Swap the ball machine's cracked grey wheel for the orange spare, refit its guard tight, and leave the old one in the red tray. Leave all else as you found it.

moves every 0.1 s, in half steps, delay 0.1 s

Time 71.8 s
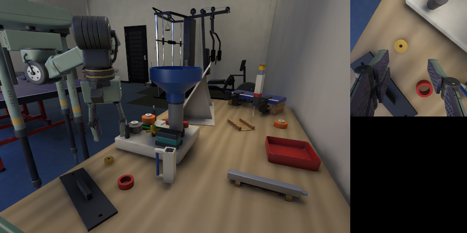C519 R453547365500599513600499509055e425489443

R528488598513562502509
R529488596512560499500
R526490588512554499507
R522492573510538498500
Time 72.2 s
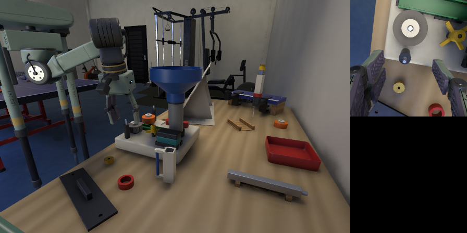C519 R459545385507598519594500467068e426485458

R516494554505520498500
R508496530
hold
hold
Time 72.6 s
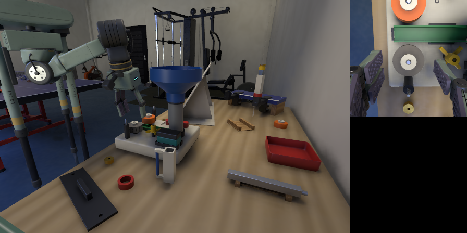C519 R461544392510597521591500458068e425484465

hold
R501518498
R501536498
R500546500
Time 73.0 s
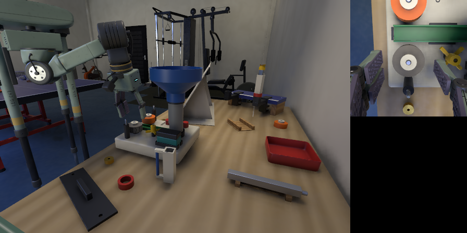C519 R461548392510597521591500459068e426485465

R500542500
R500530500
R500522500500500500476
R500512500
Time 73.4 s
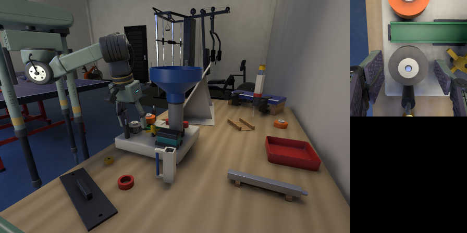C519 R461554392510597521591500459068e427488465

R500506500
hold
hold
R500492500
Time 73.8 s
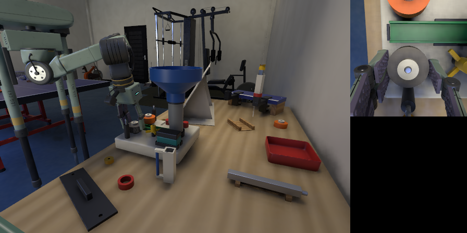C519 R461555392510597521591500459052e427489465

R500482500
R500474500500500500490
R500472500
R500468500
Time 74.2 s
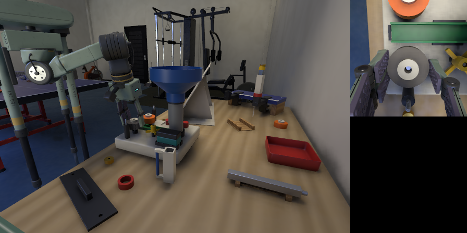C519 R461551392510597521591500459051e426487465

R499464502
R500454509497500501500
R505444522495500502500
R514434540491500505500
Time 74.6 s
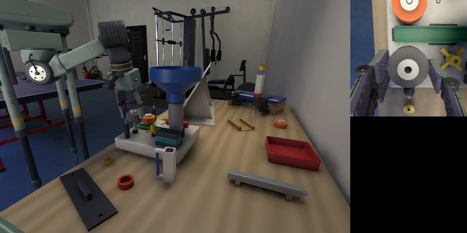C519 R461542394509598519591500459051e425483467

R521430557490500506500
R532432567490500506500
R539438572488500506500
R546442575488500506500
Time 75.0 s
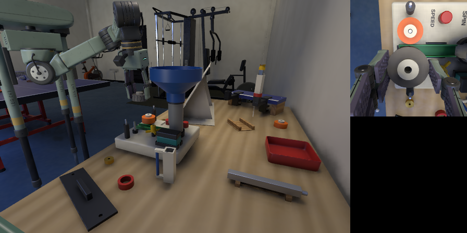C519 R467528407505599511591500459051e421479479

R551446578488500506500
R555452575488500506500
R552458572489500504500
R548466566494500504500
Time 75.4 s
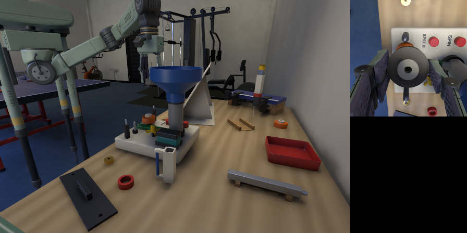C519 R478517423501600502591500458051e419479487

R540474550496500503500
R524486529
R508496511
R500500500501500498500
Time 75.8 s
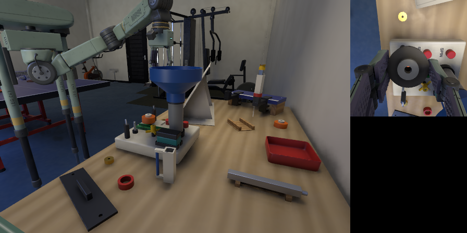C519 R484513430499600500591501458051e419479488

hold
R500500500
B504503500
B512507500
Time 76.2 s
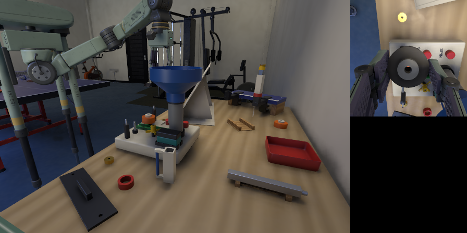C519 R484513430500600500591500458051e420479488

B522513500
B530518500
B537523500
B545528500
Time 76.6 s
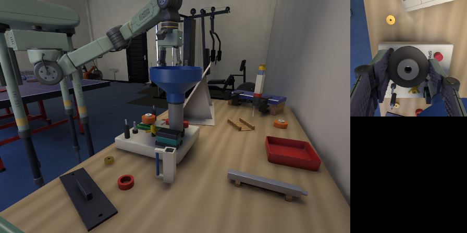C519 R497513427500600500591500458051e433479485

B551532500
B556534500
B557535500
B560537500
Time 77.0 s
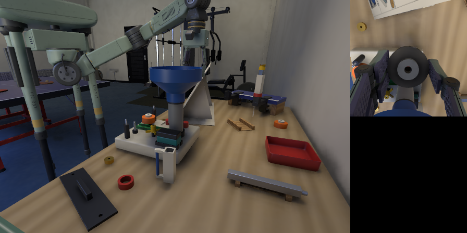C519 R523513422500600500591500458051e459479479

B560537500
B559536500
B557535500
B553533500
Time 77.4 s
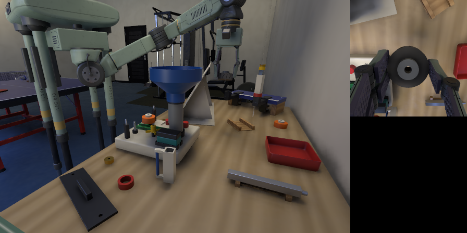C519 R552514416500600500591500458051e487479473

B549530500
B542526500
B535521500
B527516500
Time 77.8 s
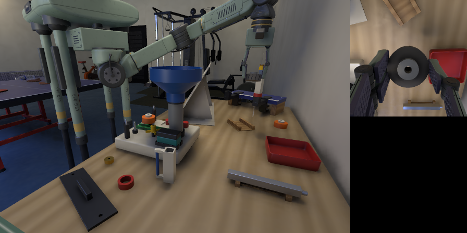C519 R573514411500600500591500458051e508479468

B519512500
B510507500
hold
hold
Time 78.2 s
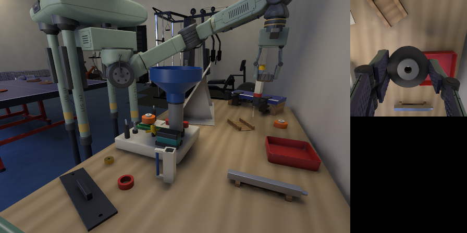C519 R579514410500600500591500458051e515479467

hold
hold
hold
R501502498
R504512487503500499500
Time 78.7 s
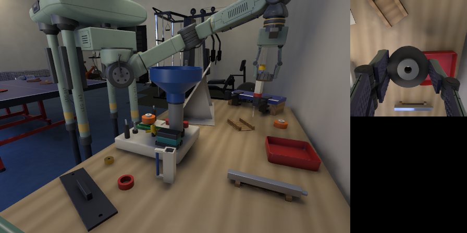C519 R579514410500600500591500458051e515479467

R514534467504498497500e511506472
R521556443506498496500e516508452
R524572427509496495500e521512434
R525584416512496494500e521516419
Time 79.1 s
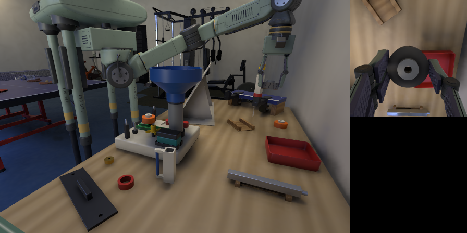C519 R583524399502600505592501460051e518481458

R523590411512496493500e522520408
R519590409512496493500e517522401
R516582412512496493500e509524400
R514570420510498494500e502526403
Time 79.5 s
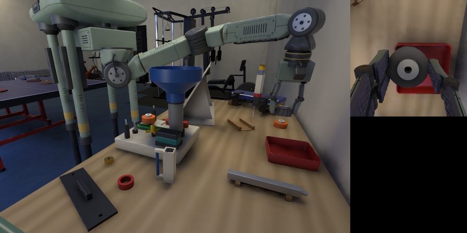C519 R587543381505599515593501463051e522486437

R511556432510500494500e497524414
R507544444507502495500e496522425
R503530457506502496500e494518444
R501516474504500497500e495512464
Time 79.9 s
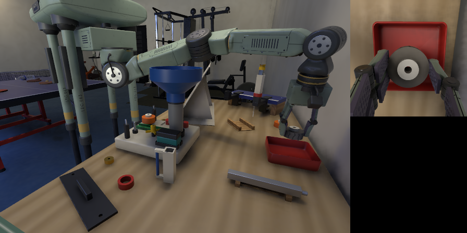C519 R589553369508598520593500462051e521491421

R502506487
hold
R500500500
hold
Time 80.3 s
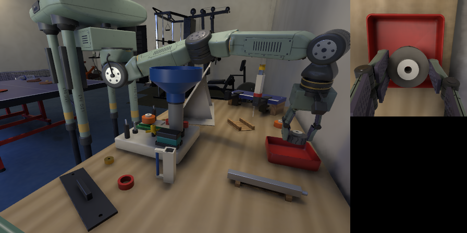C519 R589553367508597521593500463051e520492419

hold
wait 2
Re494488495
Re490478489
Re487476485
